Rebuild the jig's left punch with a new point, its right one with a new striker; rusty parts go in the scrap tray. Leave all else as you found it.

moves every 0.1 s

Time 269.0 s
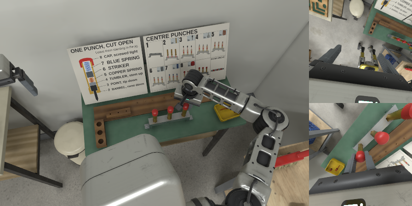C562 R532722361500600500406500534026e591664319 L407624317501600500595499532110e411600252

R500499500501557500500e500500500
R500499500500556500500
R500499500500556501500
R500499500501556500500
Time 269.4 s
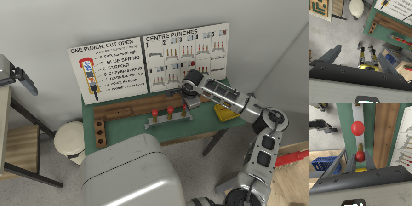C562 R532722361500600500473500596026e591665319 L407624317501600500595500532110e411600252

R500499500501552500511e500500500
R500499500500533500500
R500499500500512500500
R500501500500502500500
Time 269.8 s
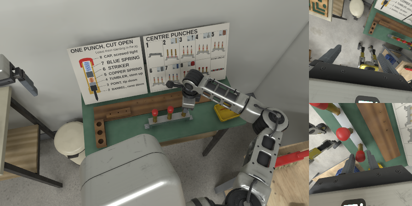C562 R532721361500600500512500599037e591665319 L407624317501600500595500532110e411600252

hold
R500500500
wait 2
R500501500
R500501500500496500500
R500501500500477500500
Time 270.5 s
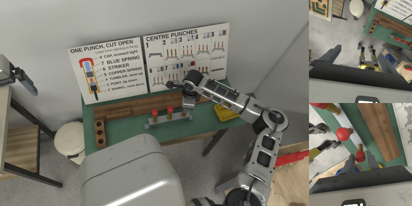C562 R532722361500600500510500599037e591666319 L407624317501600500595499532110e411600252

R500500500500457500500
R500500500500447500500e501496500
R500500500500445500500
R500500500500444500500
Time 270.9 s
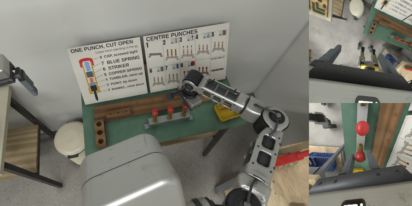C562 R532722361500600500442500582037e591665319 L407624317501600500595500532110e411600252

R500500500500444500500
R500500500500445500500
R500500500500445500500e501496500
R500500500500445499500
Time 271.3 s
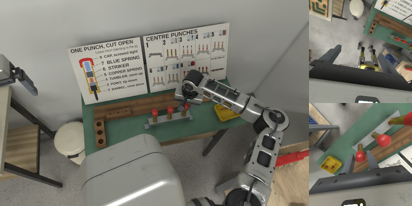C562 R532722361500600500403500523037e591664319 L407624317501600500595500532110e411600252

R500500500500445499500
R500500500500445500500
R500500500500444500500
R500500500500444500500e499496501
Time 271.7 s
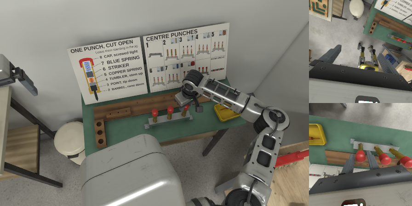C562 R532722361500600500423500436037e591664319 L407624317501600500595500532110e411600252

R500500500500445500500
R500500500500445500500
R500500500500445499500
R500500500500445499500
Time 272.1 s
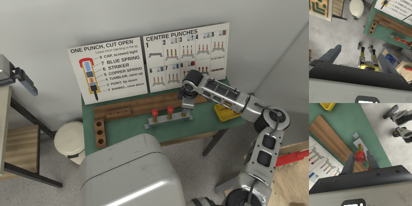C562 R532722361500600500494500400037e591663319 L407624317501600500595500532110e411600252

R500500500500444500500e501495500
R500500500500444500500
R500499500500445500500
R500500500500445500500
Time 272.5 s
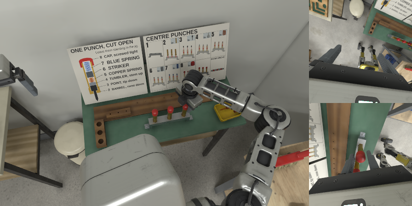C562 R532722361500600500570500428037e591662319 L407624317501600500595500532110e411600252

R500500500500445500500
R500500500500445500500
R500500500500444500500e499497501
R500501500500444500500
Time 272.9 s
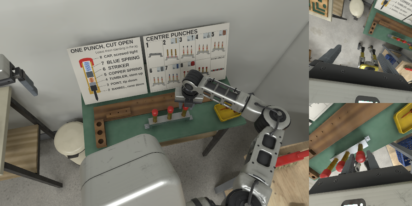C562 R532722361500600500600500502037e591662319 L407624317501600500595500532110e411600252

R500500500500449500500
R500500500500468500500
R500500500500488500500
R500500500
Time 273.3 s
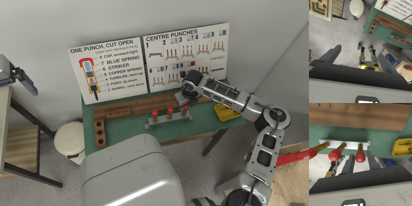C562 R532722361500600500587500549037e591662319 L407624317501600500595500532110e411600252

R500500500500500500463
hold
hold
hold
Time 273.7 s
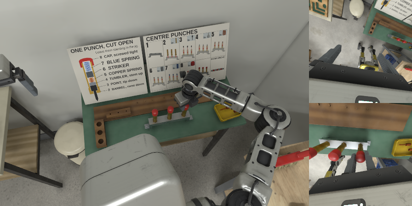C562 R532722361500600500587500550026e591662319 L407624317501600500595500532110e411600252

R500500500500504500500
R500500500500523500500
R500500500500544500500e500500500
R500500500500553500500
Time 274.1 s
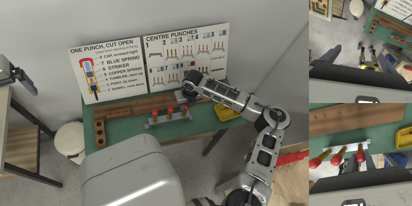C562 R532722361500600500598500519026e591662319 L407624317501600500595500532110e411600252

R500500500500555500500
R500500500500555500500e499499501
R500500500500555500500
R500499500500556500500
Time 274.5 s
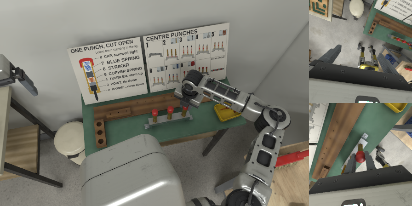C562 R532722361500600500587500450026e591662319 L407624317501600500595499532110e411600252

R500499500500556500500
R500499500500555500500
R500499500500555500500e500499500
R500499500500556500500
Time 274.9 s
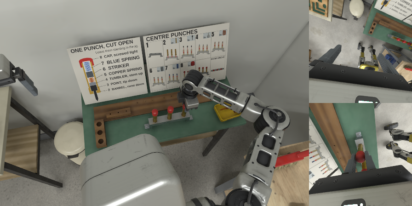C562 R532722361500600500512500401026e591663319 L407624317501600500595500532110e411600252

R500499500500556500500
R500499500500555500500
R500499500500555500500e499499501
R500499500500556500500
